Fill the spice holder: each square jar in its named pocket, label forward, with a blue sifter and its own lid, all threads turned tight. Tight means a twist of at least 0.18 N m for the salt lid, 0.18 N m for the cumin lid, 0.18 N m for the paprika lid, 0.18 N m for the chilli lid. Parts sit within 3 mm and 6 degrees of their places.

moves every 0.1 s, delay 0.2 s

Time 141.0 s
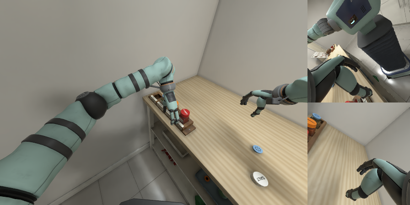C543 R601578326499600500507500600056t513505604i518573605m503573605e629522235 L516587323500600500460500592060t513497605i518424606m503424605e450555307

B484494430
B485494433
B486495439
L498499499 B488496447
B491496458
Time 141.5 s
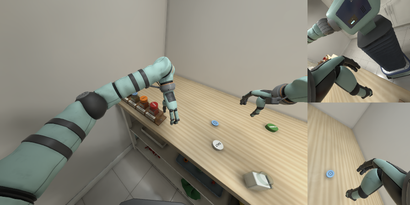C543 R600578327499600500507500600056t513505604i518573605m503573605e629522236 L516587323500600500460500592060t513497605i518424606m503424605e449555308

R497498500 B494497472
B497499487
B498499492
B498497484
B496494471
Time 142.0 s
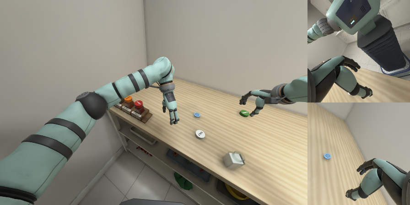C543 R600578327500600500507500600056t513505604i518573605m503573605e629522236 L516587324500600500460500592060t513497605i518424606m503424605e450556308

B493492457
B491490446
B491488438
B490487432
B489487430
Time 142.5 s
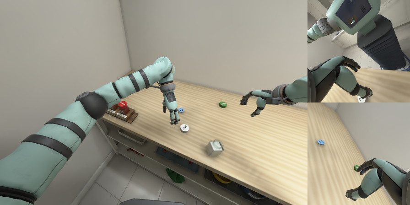C543 R600578326500600501507500600056t513505604i518573605m503573605e630523236 L516587323500600500460500592060t513497605i518424606m503424605e450556308

B489487431
B490487434
B491489441
B492491452
B494493464
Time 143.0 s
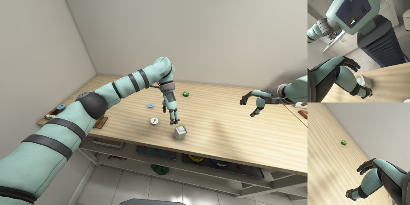C543 R600578327499600501507500600056t513505604i518573605m503573605e629522236 L516587323499600500460500592060t513497605i518424606m503424605e449556308

B497496478
B499498491
hold
hold
hold
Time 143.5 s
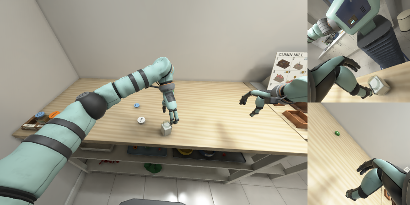C543 R600578327500600500507500600056t513505604i518573605m503573605e629522236 L516587324500600500460500592060t513497605i518424606m503424605e450556308

hold
L499505498
L498511499
L498512500
L499510500
